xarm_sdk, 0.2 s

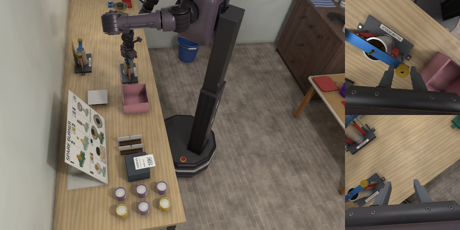R 518 -128 1058, 41 10 -91, 13 -99 -5, 50. L 414 149 951, 0 0 -100, -93 38 0, 36. Base. Camera -377 1257 2105, 24 -59 -77, -88 -47 9
right.set_servo_cartesian([518.0, -128.4, 1058.3, -177.0, -24.8, 6.0])
right.set_gripper_position(384)
left.set_servo_cartesian([413.9, 148.8, 951.4, 179.9, 0.0, -112.1])
left.set_gripper_position(279)
base.move(0.0, 0.0, 0.0)

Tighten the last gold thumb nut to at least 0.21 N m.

right.set_servo_cartesian([518.0, -127.9, 1058.3, -177.1, -24.7, 6.0])
left.set_servo_cartesian([414.9, 150.0, 951.7, 179.8, 0.1, -84.6])
left.set_gripper_position(326)
